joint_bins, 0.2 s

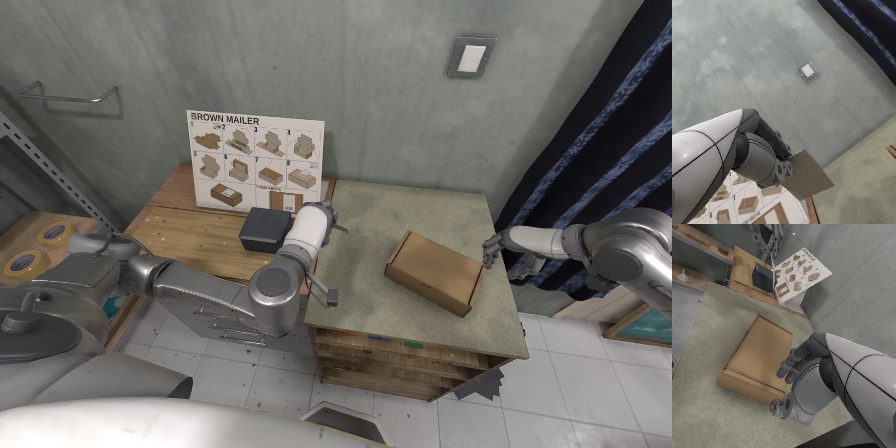R joints 23 62 -29 123 74 -63 -13, 535 -262 997, 0 1 -100, 48 88 0, 32, tips 15 26 134, 24 75 136, 6 75 135, -11 76 132. L joints 32 50 -82 135 -45 -89 93, 507 136 1071, 71 -3 -71, -71 4 -71, 0, tips 18 -45 133, 24 -56 135, 7 -59 135, -11 -51 130. Torso joints 846. Base. Head 15 50. Camera 129 19 1540, 62 17 -77, 26 -97 0

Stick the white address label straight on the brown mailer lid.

128 128 128 128 128 128 128 80 128 128 128 128 128 128 128 128 128 128 128 128 140 102 127 119 139 122 115 0 128 128 128 128 128 128 128 128 128 128 128 128 128 128 128 128 128 128
